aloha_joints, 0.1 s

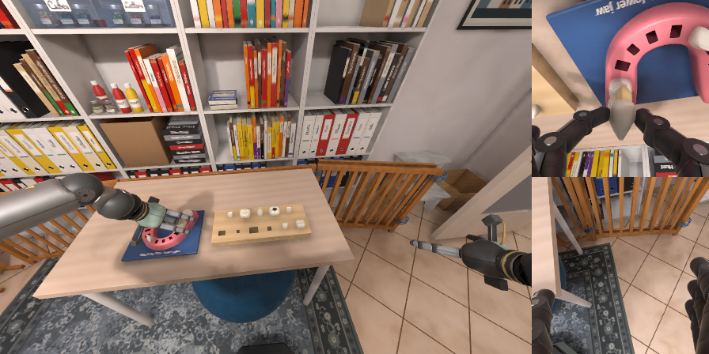R joints 21 134 -75 139 8 -16 -166, 356 -529 962, 67 -14 -73, -15 -99 5, 126, tips 0 -75 145, 23 74 147, 0 74 147, -23 74 147. L joints 86 69 -97 111 -57 -15 20, 561 326 873, 40 -13 -91, 31 95 0, 21, tips 0 22 145, 23 -87 140, 0 -17 147, -23 -86 140. Torso joints 701. Base. Camera 137 -6 1441, 75 -5 -66, -7 -100 0
[1.495, 1.201, -1.691, 1.942, -0.989, -0.259, 0.351, 0.16, 0.000, 0.022, 0.145, 0.023, -0.087, 0.140, 0.000, -0.017, 0.147, -0.023, -0.086, 0.140, 0.375, 2.346, -1.301, 2.433, 0.144, -0.273, -2.893, 1.00, 0.000, -0.075, 0.145, 0.023, 0.074, 0.147, 0.000, 0.074, 0.147, -0.023, 0.074, 0.147, 0.701, 0.000, 0.000, 0.000]

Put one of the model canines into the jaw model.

[1.476, 1.202, -1.696, 1.929, -0.962, -0.254, 0.327, 0.04, 0.000, 0.017, 0.143, 0.023, -0.087, 0.140, 0.000, -0.009, 0.144, -0.023, -0.087, 0.140, 0.375, 2.346, -1.300, 2.434, 0.144, -0.274, -2.893, 1.00, 0.000, -0.075, 0.145, 0.023, 0.074, 0.147, 0.000, 0.074, 0.147, -0.023, 0.074, 0.147, 0.701, 0.000, 0.000, 0.000]
